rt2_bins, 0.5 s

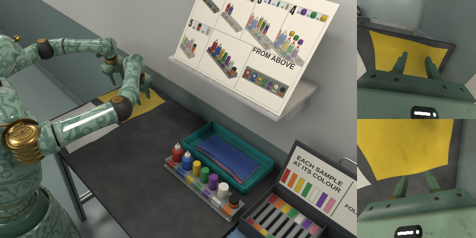R 674 -110 70, 16 1 -99, 99 -2 16, 46. L 680 103 70, 17 0 -99, 99 -3 17, 46. Base. Camera -2 -1066 962, 52 55 -66, 73 -69 0

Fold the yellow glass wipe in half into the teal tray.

0 126 128 91 129 158 120 148 133 130 91 129 157 121 147 128 128 128
